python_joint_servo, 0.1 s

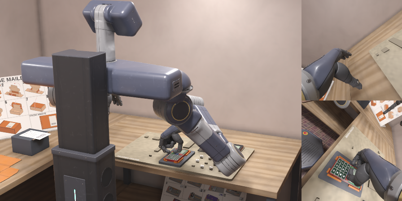R joints 38 45 -70 101 65 -89 -41, 406 -63 28, 3 -14 -99, 0 99 -14, 5, tips 18 33 107, 18 61 108, 6 44 73, -10 41 65, -21 39 59. L joints 7 25 8 128 9 -101 -9, 467 251 161, 26 0 -97, -97 0 -26, 96, tips 15 12 123, 21 -106 124, 4 -106 125, -13 -107 122, -28 -104 102. Torso joints 519. Base. Camera -1191 -782 760, 86 44 -28, 45 -89 -2
right.servo_j([0.663, 0.793, -1.221, 1.769, 1.131, -1.556, -0.718])
right.gripper.move(0.005)
right.move_thumb(0.018, 0.033, 0.107)
right.move_index(0.018, 0.061, 0.108)
right.move_middle(0.006, 0.044, 0.073)
right.move_ring(-0.010, 0.041, 0.065)
right.move_little(-0.021, 0.039, 0.059)
left.servo_j([0.126, 0.432, 0.132, 2.229, 0.159, -1.771, -0.163])
left.gripper.move(0.096)
left.move_thumb(0.015, 0.012, 0.123)
left.move_index(0.021, -0.106, 0.124)
left.move_middle(0.004, -0.106, 0.125)
left.move_ring(-0.013, -0.107, 0.122)
left.move_little(-0.028, -0.104, 0.102)
torso.move(0.519)
base.move(0.000, 0.000, 0.000)

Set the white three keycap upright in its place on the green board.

right.servo_j([0.661, 0.801, -1.212, 1.775, 1.140, -1.565, -0.711])
right.move_index(0.017, 0.061, 0.108)
right.move_middle(0.006, 0.044, 0.074)
right.move_ring(-0.010, 0.040, 0.066)
right.move_little(-0.021, 0.039, 0.060)
